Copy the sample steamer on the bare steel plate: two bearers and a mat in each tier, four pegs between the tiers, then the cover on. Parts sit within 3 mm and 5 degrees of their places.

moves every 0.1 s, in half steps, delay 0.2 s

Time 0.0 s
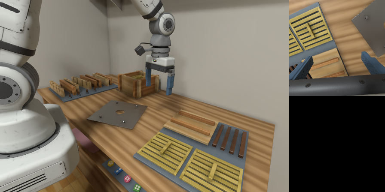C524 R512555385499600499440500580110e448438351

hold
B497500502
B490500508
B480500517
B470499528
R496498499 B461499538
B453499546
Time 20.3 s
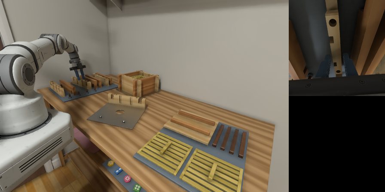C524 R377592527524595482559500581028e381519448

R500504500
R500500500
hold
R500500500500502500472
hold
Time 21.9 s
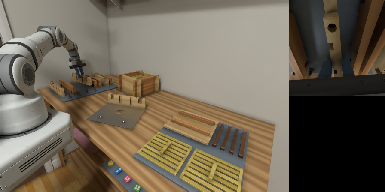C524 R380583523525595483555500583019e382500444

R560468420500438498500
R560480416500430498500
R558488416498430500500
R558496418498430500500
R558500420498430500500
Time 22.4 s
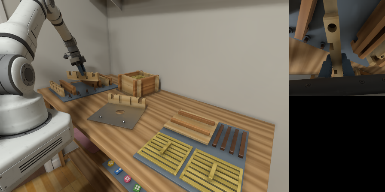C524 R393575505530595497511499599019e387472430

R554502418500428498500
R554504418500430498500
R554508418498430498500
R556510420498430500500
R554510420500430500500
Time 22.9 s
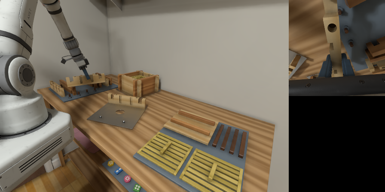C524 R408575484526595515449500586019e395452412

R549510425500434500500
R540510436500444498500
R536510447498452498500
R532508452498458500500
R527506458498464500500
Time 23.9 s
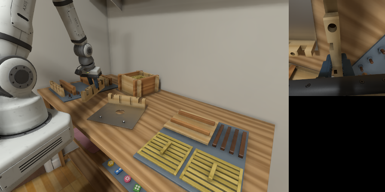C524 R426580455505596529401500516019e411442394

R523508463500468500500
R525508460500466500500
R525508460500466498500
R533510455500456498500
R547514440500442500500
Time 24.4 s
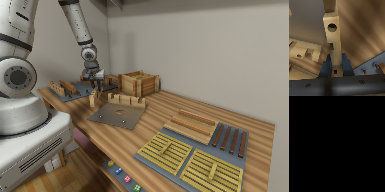C524 R432582445496596529401500486019e418441391

R555516424500432500500
R555518414500428498500
R549518409498428498500
R547518407498430498500
R545514413498434498500
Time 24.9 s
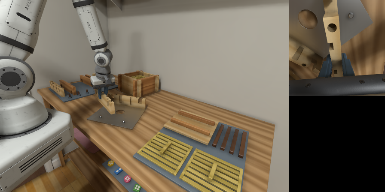C524 R445586426480595522425500434019e432444386

R541512424498442498500
R534510439498452498500
R529506456500464498500
R518504471500476498500
hold
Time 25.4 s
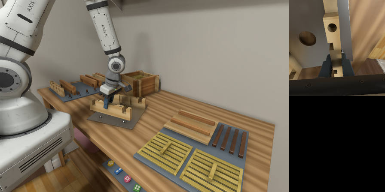C524 R454588409472595511462500408019e441446382

R502500498
hold
R500498500500498500500
hold
hold
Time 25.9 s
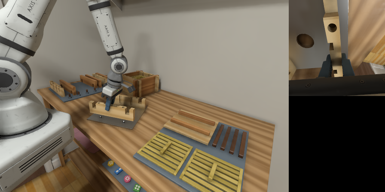C524 R456589406472596509469500405019e443446381

hold
R500508500
R500518500500502500500
R500522500
R500522500
R500522500
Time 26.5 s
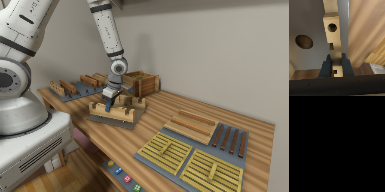C524 R456591407472596509468500405019e444447382

R500520500
R500512500
hold
hold
R500504500500500500510
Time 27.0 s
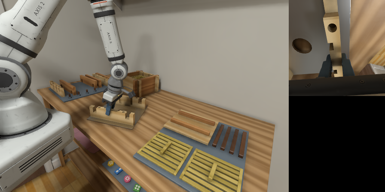C524 R456595407472596509468500405020e448450384

R500504500500500500509
hold
hold
hold
R500500500
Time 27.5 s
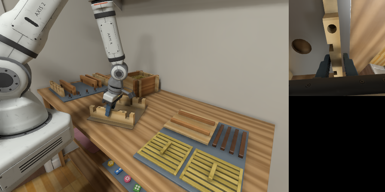C524 R456596407472596509468500405028e448451384

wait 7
R502500500
hold
hold
hold
R498468500
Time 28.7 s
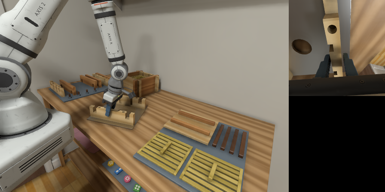C524 R456596407472596509468500405028e449451384

R495436505
R475416523
R450418549500502498500
R429432572498506496500
R416450581498508496500
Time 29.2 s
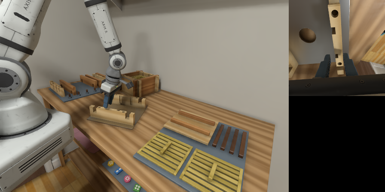C524 R451581412473596509468500405028e434442379

R410466586497510494500
R411476590497512494500
R407482593497512494500
R407486593499512494500
R407490593499512494500
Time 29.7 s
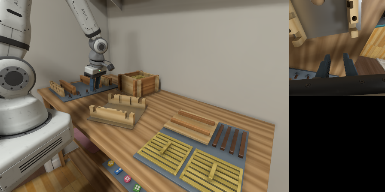C524 R429572434480598508459499409028e416438382

R407492591497512494500
R407496593497512494500
R409498592497512494500
R407500593497512494500
R407500593497512494500
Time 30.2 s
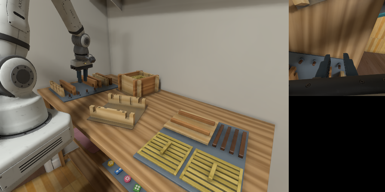C524 R407570455487599507451500413028e407440390

R407502593495512495500
R407504593495512495500
R407506593497512494500
R407506591498512496500
R409508588496512497500
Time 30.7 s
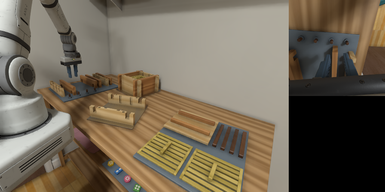C524 R383570479494600504442500419028e395448406

R413510588495510495500
R421510579497510494500
R434508565498508496500
R450506549498506498500
R464504535500504498500
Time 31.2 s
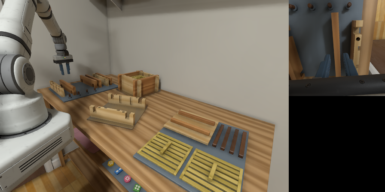C524 R361573501500600500434500425028e382463422

R480502519
hold
R500500500
hold
R502504498
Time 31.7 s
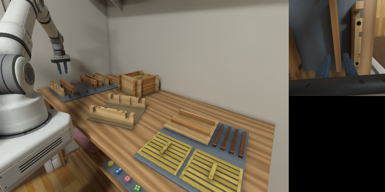C524 R355573507501600500432501427028e377472428

R511516491
R520532483
R522550479
R520560481
R513558488498500500500
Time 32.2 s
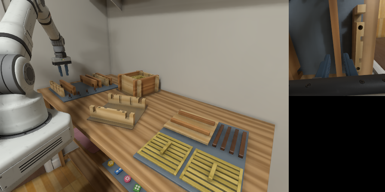C524 R358580504501600500432500427028e379471428

R505550495
R500544500
R498540500
R500532500
R500526498
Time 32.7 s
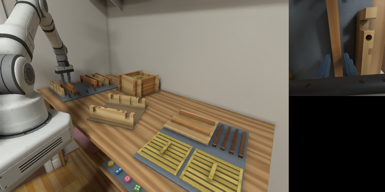C524 R359592503501600499432500427028e378476431

R500514498
hold
R500500500
hold
R500500500500500500472
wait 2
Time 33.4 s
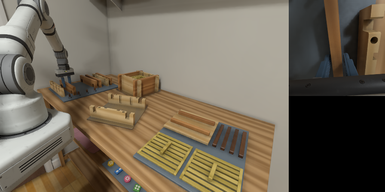C524 R359596503501600499432500427028e378479433

hold
hold
hold
R500494500
R502468500
R507438495
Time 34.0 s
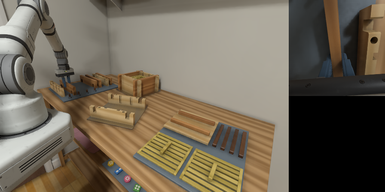C524 R359596503501600499432500427020e378479433

R526412483502504500500
R548404468500508500500
R574414452500514500500
R591436442498520500500
R601456437498526500500
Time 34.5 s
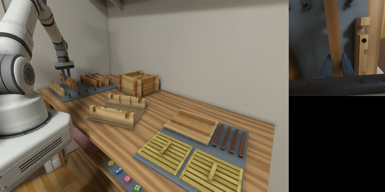C524 R364581500501600500430500428020e382467425

R604468432498528500500
R608480430500528500500
R610488429500528498500
R610494431500528498500
R608498432498528498500
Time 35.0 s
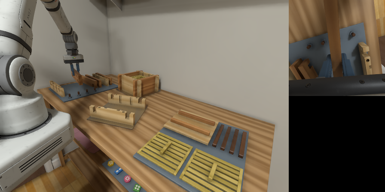C524 R390569483499600500416499445020e395451411

R610500429498528500500
R610504429500528500500
R610508429500528498500
R608510432500528498500
R608510432498528498500
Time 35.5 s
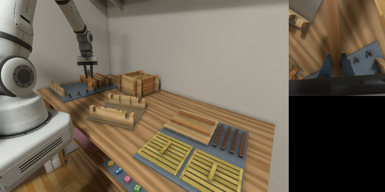C524 R418569465499600500405499468020e408444399

R610512429498530498500
R610514429500530498500
R610514431500528500500
R608516432500528500500
R608516432498528498500
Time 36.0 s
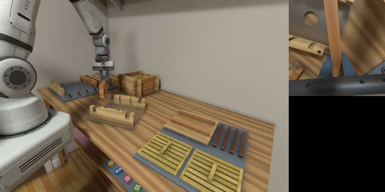C524 R446572447500600500400500494020e420442392

R608516432498528498500
R606516434500526498500
R593514442500524498500
R578512450498520498500
R562508462498516498500
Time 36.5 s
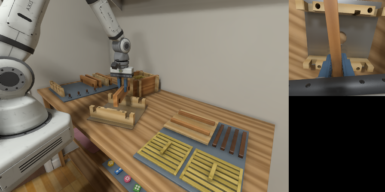C524 R473576429499600500402499518020e434444386

R545506472500512500500
R524504485
hold
hold
hold
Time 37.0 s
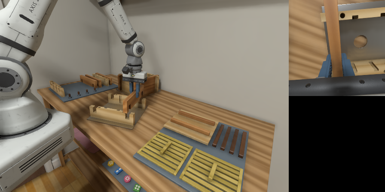C524 R487578420499600500405499531020e442447383

R500514500
R500532500
R500544500
R500544500
R500536500
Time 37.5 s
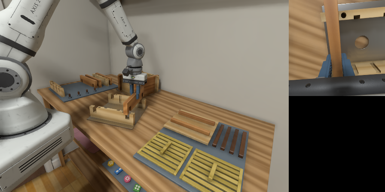C524 R487581420499600499405499531020e444448385

R500528500
R500530500
R500536500
R500534500
R500526500
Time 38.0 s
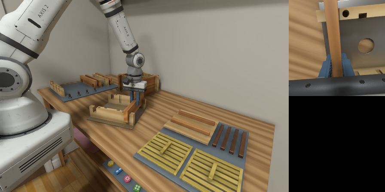C524 R487592420499600499405499531020e450454390

R500514500
hold
hold
R500504500500500500510
R500504500500500500507
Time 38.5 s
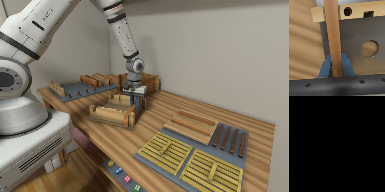C524 R487596420499600499405499531020e452456391

hold
hold
R500498500
hold
hold
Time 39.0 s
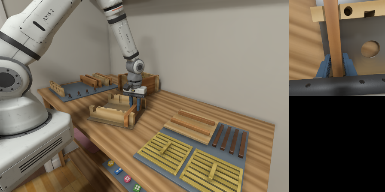C524 R487597420499600499405499531027e452457392

R500468500
R497436504500502500500
R477416525500506500500
R456414548498512500500
R439428572498524500500
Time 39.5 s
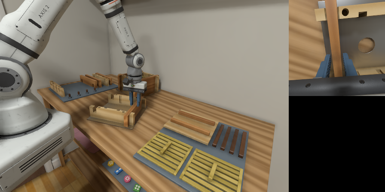C524 R487588421499600499405500532027e448453389

R428446586498538502500
R419464593497548504500
R418472597497554504500
R416480598497556504500
R416484598499554504500
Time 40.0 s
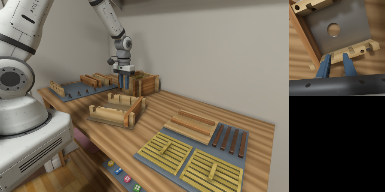C524 R470573441498600497419500559027e433446391

R416488600499554504500
R414490600499554504500
R414494600499554504500
R416496600499554506500
R416500602501556506500
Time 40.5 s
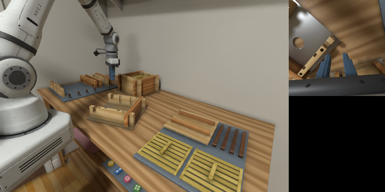C524 R446569469495600496460501592027e422450405

R414500602501556506500
R414502602501554506500
R416502602501554506500
R416506602501554504500
R416506602502554504500
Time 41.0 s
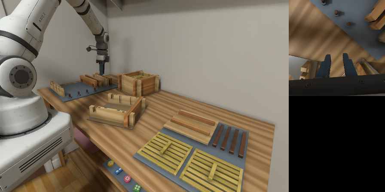C524 R424569496490599500509501600027e414459419

R416508600502554504500
R422508597503552506500
R431510588502546504500
R441510574504540503500
R455508556504530501500
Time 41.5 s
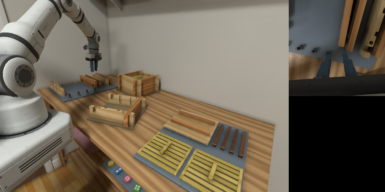C524 R403570521489599506552501585027e405474432

R469506540502522502500
R485504522
hold
R500498500502500500500
hold
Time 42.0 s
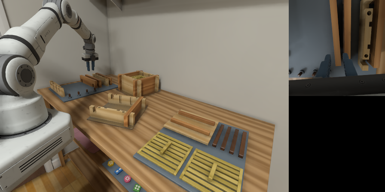C524 R396572530489599509566501575027e401481437

R500500500
R496502502
R484510514
R467522528
R453540542
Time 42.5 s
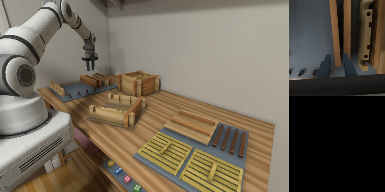C524 R395572530489599509566500575027e401481437

R449552545500502500500
R460560533
R477558521
R491552509
R496546502
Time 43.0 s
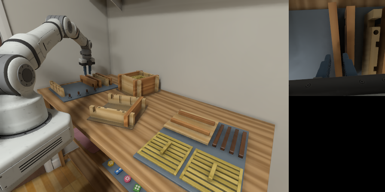C524 R385584539489599509567500575027e396497445

R500538500
R500530500
R500516500
hold
hold
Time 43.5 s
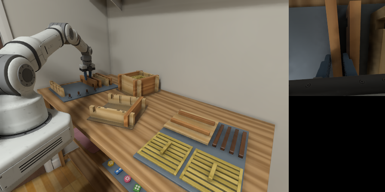C524 R384595540489599509567500575027e395504447

hold
R500500500500500500473
hold
hold
hold
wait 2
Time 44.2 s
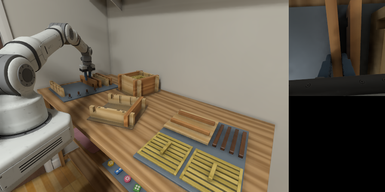C524 R384595540489599509567500575020e395505447

R500494500
R502472498
R505442493500498500500
R515416472500492500500
R528410448500484500500
R543422424500468500500
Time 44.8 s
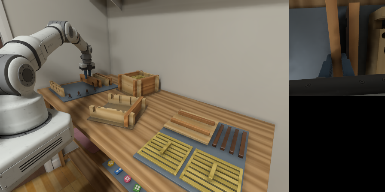C524 R385587539489599509566500575019e396496444

R552440407500452500500
R559460398498442500500
R559472394498440500500
R561484391498440500500
R562492389498440498500
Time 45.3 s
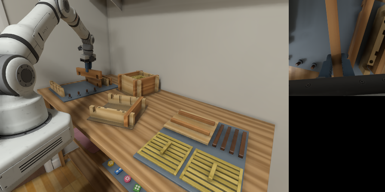C524 R397571518486599505534500594019e403470429

R564496389500440498500
R562500389500440500500
R562504389498440500500
R564508389498440498500
R565510391498440498500
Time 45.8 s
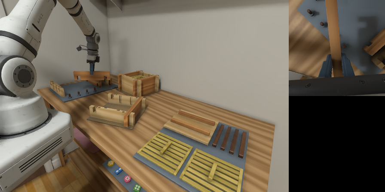C524 R411569492485599498486499599019e409457417

R565510391498440498500
R565512391500440500500
R565514391500440500500
R563514393498440498500
R559514398498444498500
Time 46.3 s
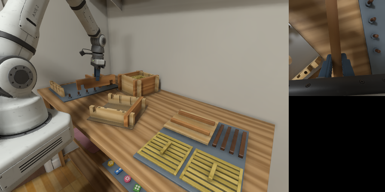C524 R427572464488599491437500578019e416449404

R553514410498450498500
R545512426500458498500
R535508443500468498500
R525506458500476500500
R513504478
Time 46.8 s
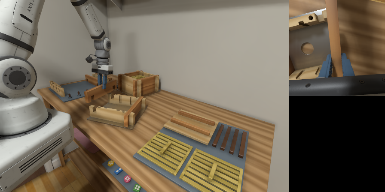C524 R442575438494599486408500539019e421443393

R505502493498496500500
hold
hold
R500516500
R500532500
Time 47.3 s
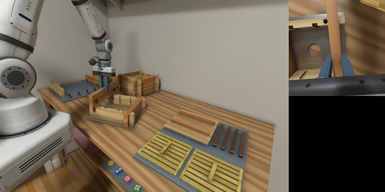C524 R445576434495599485405500531019e422443393

R500544500
R502544500
R500534498
R500526498
R500530500
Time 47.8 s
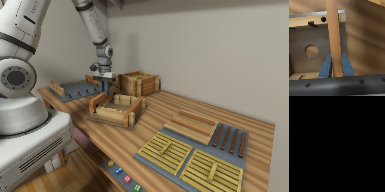C524 R445585434495599485405500531019e426448399

R500536500
R500534500
R500526500
R500514498
R500504500
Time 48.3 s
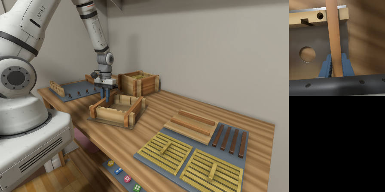C524 R445593434495599485405500531019e428452404

hold
hold
R500504500500500500510
hold
hold
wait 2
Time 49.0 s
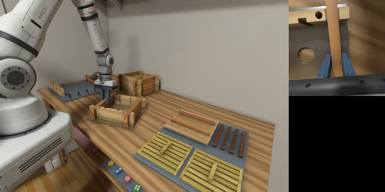C524 R445595434495599485405500531029e429453406

hold
hold
hold
R500468500
R506436497
R528412484502504500500
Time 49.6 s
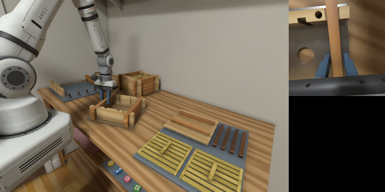C524 R445595434495599485405500531029e429453406

R554414469500512500490
R581434455500532500500
R594458450498554500500
R598478449498566500500
R597490451500572500500
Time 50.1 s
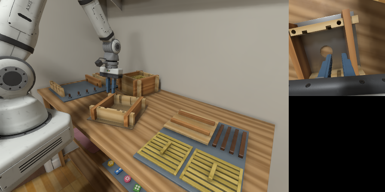C524 R460575426492599487414500551019e429443388

R593498452500574498500
R592500450498572498500
R593504452498572500500
R593506454500572500500
R593508454500572498500
